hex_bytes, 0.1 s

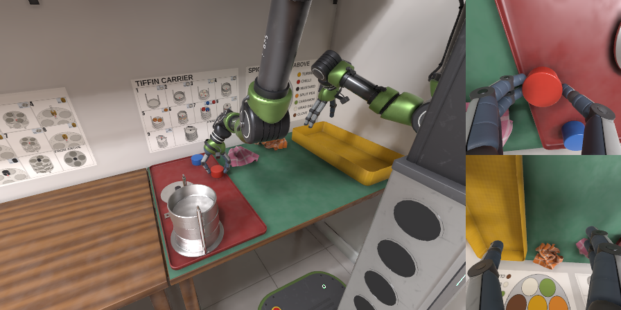R 354 336 858, -7 98 16, -84 3 -55, 126, tips 0 -75 146, 12 74 147, -12 74 147. L -92 536 800, 0 100 0, -99 0 -15, 51, tips 0 34 145, 12 -35 146, -12 -35 147. Base. Camera 570, -2 50 87, 100 4 0

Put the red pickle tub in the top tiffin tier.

8008008008008008000008008008008008008008008008008287FD781800800800B62800800800800800800800800800800800800
